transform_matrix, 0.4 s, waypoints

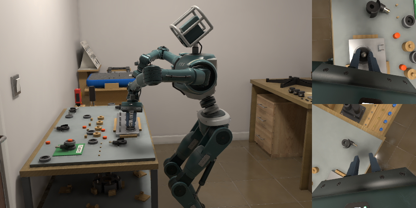R 365 -317 173, 26 -32 -91, -76 -64 0, 30. L 427 212 66, 12 48 -87, 96 -26 -1, 23. Base. Camera 448 1873 585, -9 -97 -24, -99 10 -2
right matrix: 0.588 -0.765 0.265 0.365 -0.695 -0.645 -0.319 -0.317 0.415 0.004 -0.910 0.173; gripper: 0.030
left matrix: 0.232 0.965 0.123 0.427 0.835 -0.262 0.484 0.212 0.499 -0.009 -0.866 0.066; gripper: 0.023
base: 0.000 0.000 0.000

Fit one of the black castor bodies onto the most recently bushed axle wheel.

right matrix: 0.588 -0.764 0.265 0.366 -0.695 -0.645 -0.319 -0.317 0.415 0.004 -0.910 0.173
left matrix: 0.227 0.965 0.127 0.427 0.840 -0.260 0.476 0.212 0.493 -0.002 -0.870 0.073; gripper: 0.029
base: -0.001 0.000 0.000
